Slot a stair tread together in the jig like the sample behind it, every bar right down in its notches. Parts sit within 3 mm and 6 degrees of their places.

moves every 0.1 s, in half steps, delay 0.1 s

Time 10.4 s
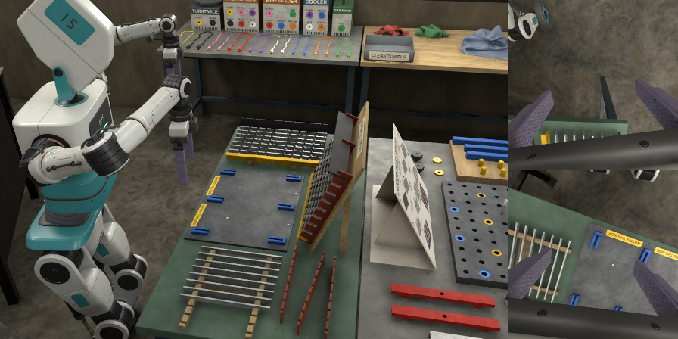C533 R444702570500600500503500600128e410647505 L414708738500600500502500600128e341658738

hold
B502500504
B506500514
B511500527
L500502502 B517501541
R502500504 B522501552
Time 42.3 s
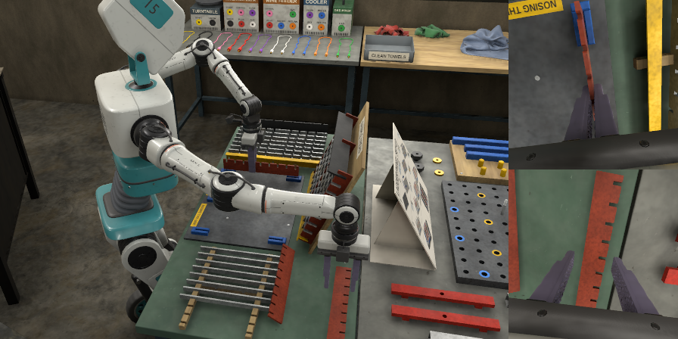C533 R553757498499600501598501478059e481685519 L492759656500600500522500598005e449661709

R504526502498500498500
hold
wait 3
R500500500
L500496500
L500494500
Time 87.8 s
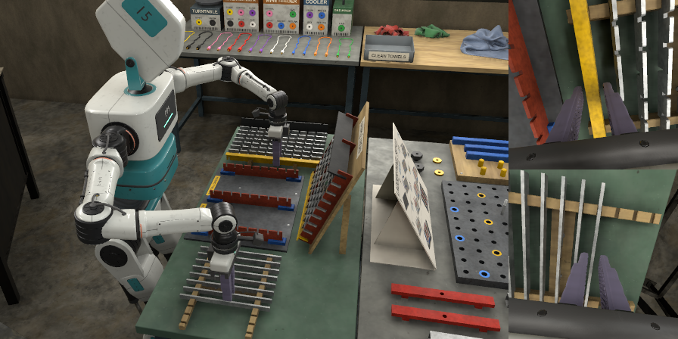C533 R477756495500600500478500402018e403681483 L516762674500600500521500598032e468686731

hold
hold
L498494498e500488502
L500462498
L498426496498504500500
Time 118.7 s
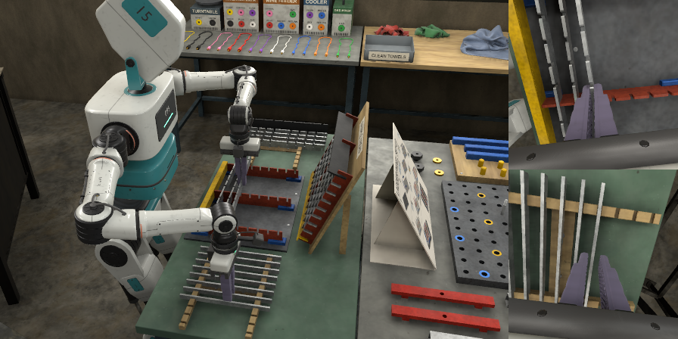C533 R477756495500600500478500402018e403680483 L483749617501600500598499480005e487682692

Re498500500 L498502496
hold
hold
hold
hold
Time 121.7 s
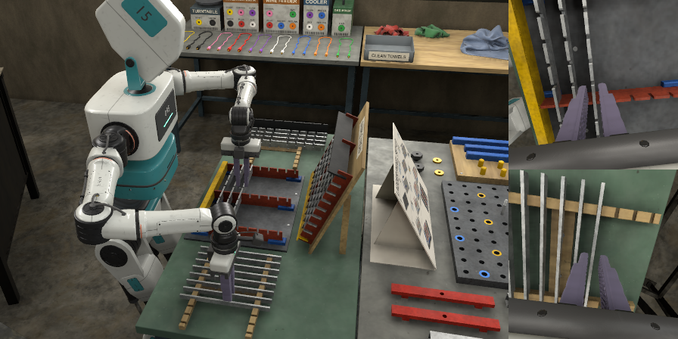C533 R476756495500600500478500402018e403680483 L485748622500600500599500490018e486680697

L525490573500464500500
L525498575500464500500
L527500576500464500500
L527500576502466500500
L527500576502466500500
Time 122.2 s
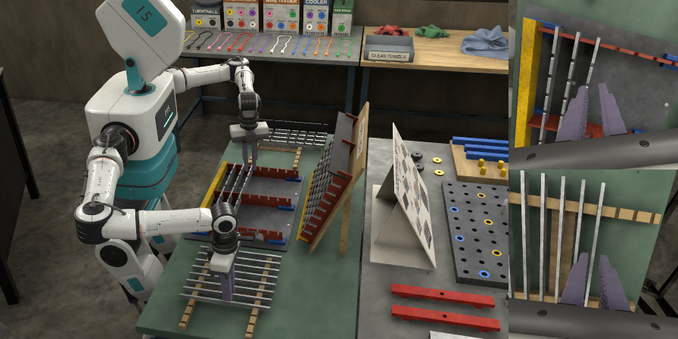C533 R477756495500600500478500402018e403680483 L491746641500600499598500521018e480680714

L527500576500464500500
L527500576500464500500e462492557
L527500576502466500500
L527500576502466500500
L527500576500464500500
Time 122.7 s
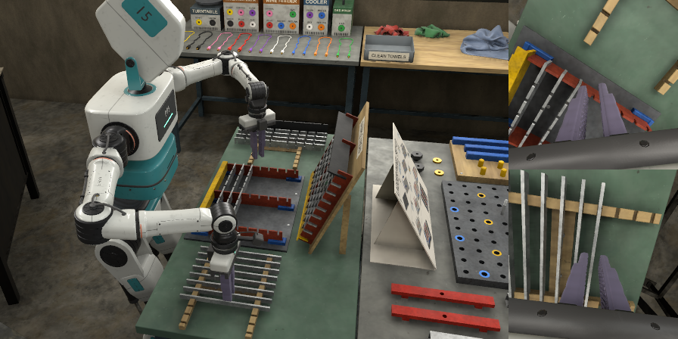C533 R476756495500600500478500402018e403681483 L499746664500600500584500555018e467680732

L527500576500464500500
L527500576502466500500
L527500576502466500500
L527500576502464500500
L527500576502464500500
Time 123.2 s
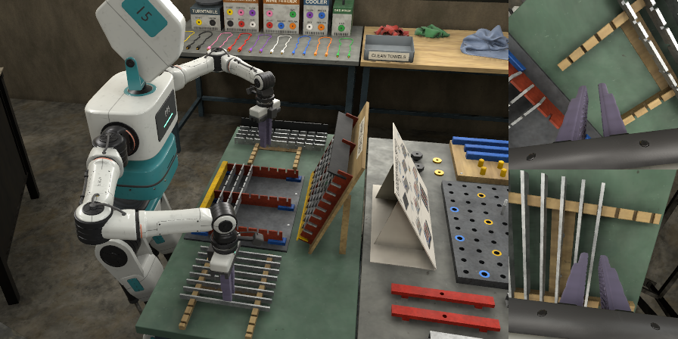C533 R477756495500600500478500402018e403681483 L507746685500600500560500580018e457680742

L527500576500464500500
L527502576500464500500e473494520
L525510575502466500500e477494516
L524516569502468498500
L517524549502472500500
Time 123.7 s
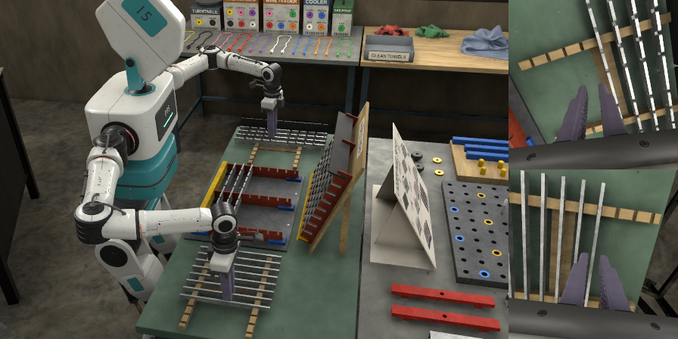C533 R477756495500600500478500402018e403681483 L514748706500600500531500595018e450680746

L510528527500480500500
L505518512
L502506504502498498500
hold
L500500498500500500500
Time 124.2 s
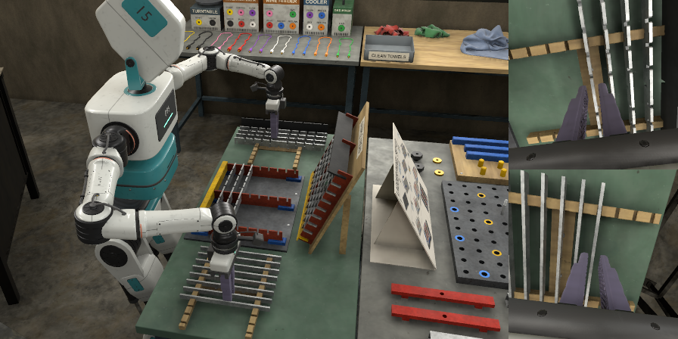C533 R476756495500600500478500402018e403681483 L515752710500600501522499598018e450681747

L500504500
L500524500
L500544498
L500548498
L500540500
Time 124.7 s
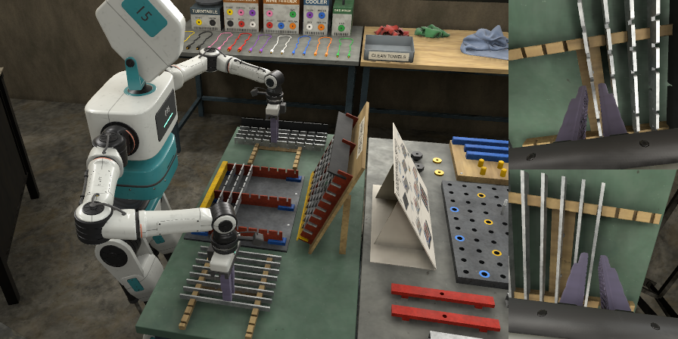C533 R477756495500600500478500402018e403681483 L515758710500600500522500598018e450682746

L500524500
L500508500
hold
L500500500500500500482
hold
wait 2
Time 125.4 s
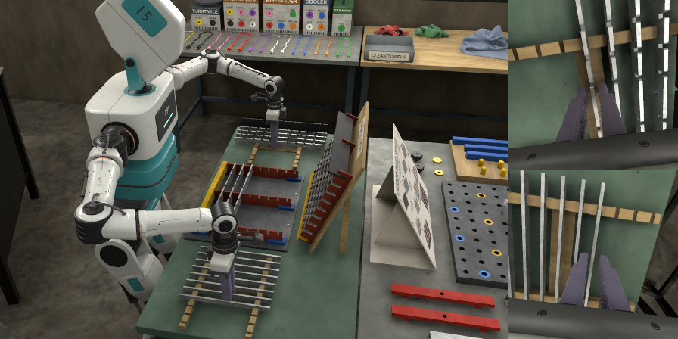C533 R477756495500600500478500402018e403681483 L515763710500600500522500598018e450684746

hold
hold
L500492500
L500462500
L500428496500502500500
L490422477500514500500
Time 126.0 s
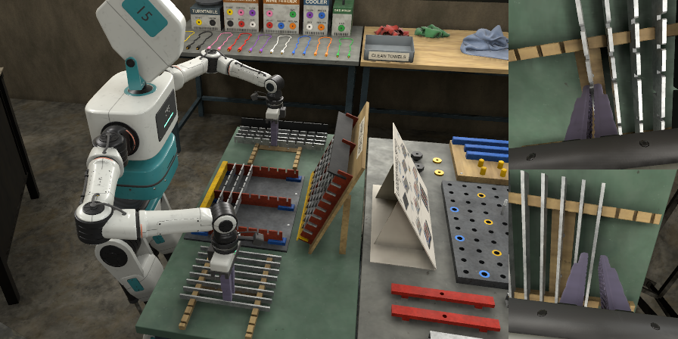C533 R477756495500600500478500402018e403681483 L515758710500600500522500598005e450682746

L481438457500528498500
L474464442500534498500e508486497
L468482432500536500500
L467492426500536502500
L469498426500534500500
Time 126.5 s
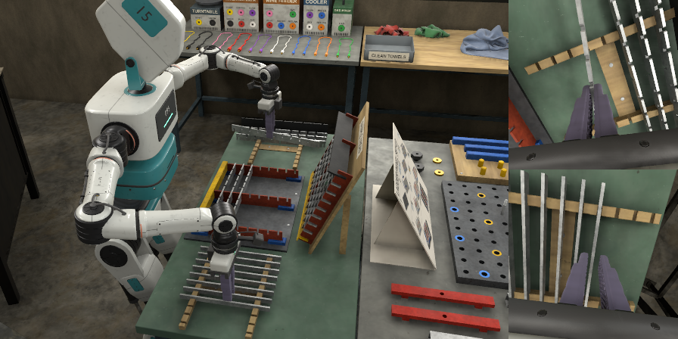C533 R477756495500600500478500402018e403681483 L508746695500600501548499588005e453679744

L471500426498534500500
L473498424498536500500
L477496423500536500500
L479498423500534500500e542494465
L481498421498534500500
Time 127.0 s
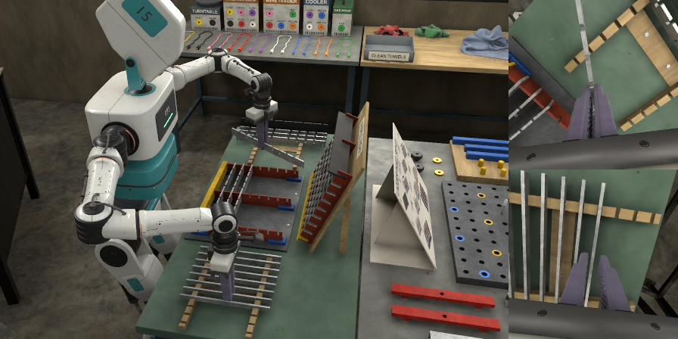C533 R477755495500600500478500402018e403681483 L502746677500600501573499569005e461680739

L483496421498536500500
L483496421498536500500
L485498421500534500500
L487498421500534500500
L487498421498534500500
